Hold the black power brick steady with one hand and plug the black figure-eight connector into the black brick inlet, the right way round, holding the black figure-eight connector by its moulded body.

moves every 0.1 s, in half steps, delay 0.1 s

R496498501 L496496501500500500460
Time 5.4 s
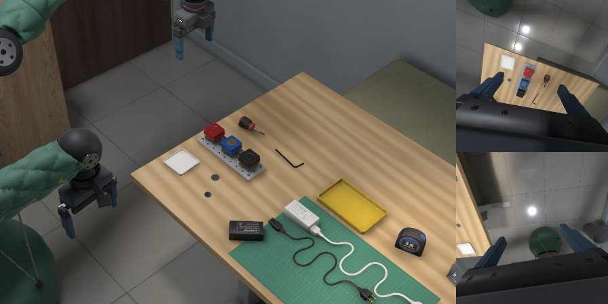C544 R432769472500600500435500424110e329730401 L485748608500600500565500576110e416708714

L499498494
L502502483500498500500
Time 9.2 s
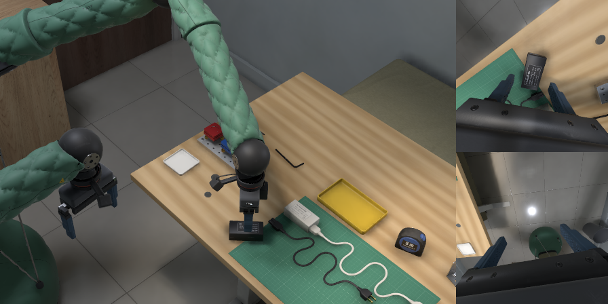C544 R433769473500600500435500424110e329729401 L523808507503600497504503600070e466698611

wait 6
L494494499
L494492499
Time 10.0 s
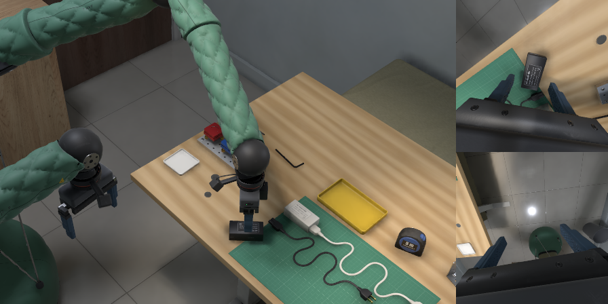C544 R433769472500600500435500424110e329729401 L523808507503600497504503600070e466698611

hold
hold
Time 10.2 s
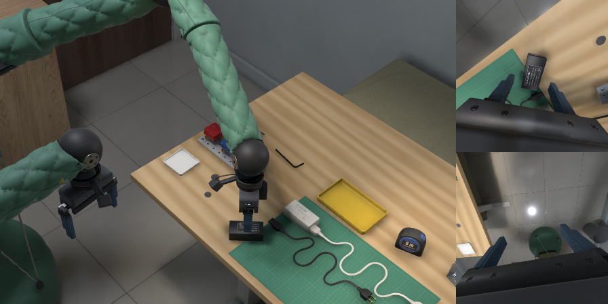C544 R433769472500600500435500424110e329729401 L522808507503600497504503600070e466698611

hold
L498510500
L496526501
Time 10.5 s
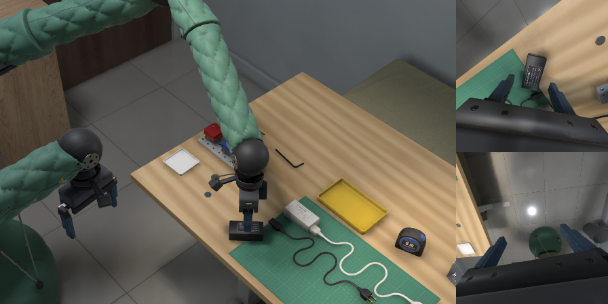C544 R433769472500600500435500424110e329729401 L522808507503600497504503600070e466698611

L496540501500500502500
L498542500
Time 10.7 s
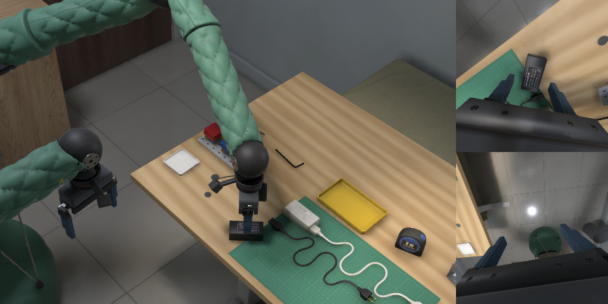C544 R432769472500600500435500424110e329729401 L522811507503600497504503600070e467700610

L498542500
L496538501
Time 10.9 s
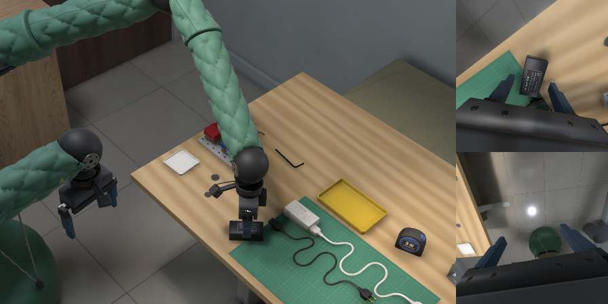C544 R433769472500600500435500424110e329729401 L522816507502600497504503600070e468703609

L496530501
L498516500500498500460
